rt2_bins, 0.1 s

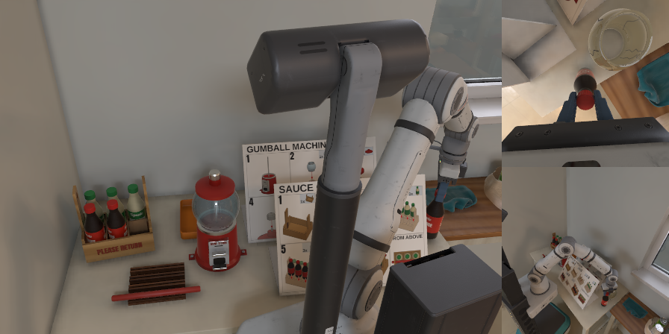R 327 -498 173, 1 1 -100, 74 -67 0, 28. Base. Camera -440 413 943, 78 -32 -54, -37 -93 1

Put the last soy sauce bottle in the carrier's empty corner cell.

0 131 128 147 128 128 128 254 128 128 128
